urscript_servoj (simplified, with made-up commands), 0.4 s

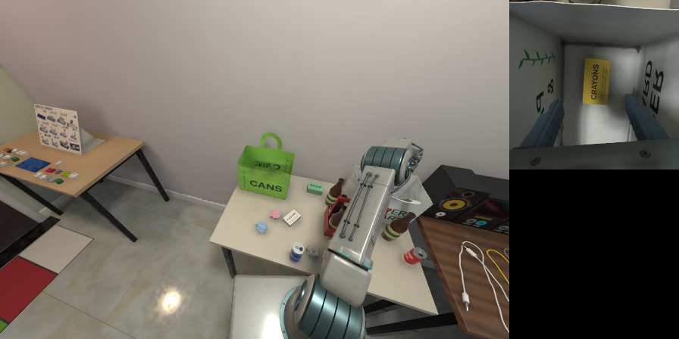R joints 31 61 -25 58 31 72 41, 564 -420 880, 2 15 -99, 99 -13 0, 68. Torso joints 513. Base. Head 1 44. Camera 6 151 1529, 72 1 -69, 2 -100 0
servoj([0.5379, 1.0690, -0.4392, 1.0119, 0.5351, 1.2541, 0.7164])
rq_move(96)
set_torso([0.513])
set_base([0.000, 0.000, 0.0000])
set_head([0.0159, 0.7666])

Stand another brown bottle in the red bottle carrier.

servoj([0.4500, 0.9131, -0.4255, 1.1511, 0.4199, 1.2411, 0.4913])
set_base([0.000, 0.000, 0.0002])
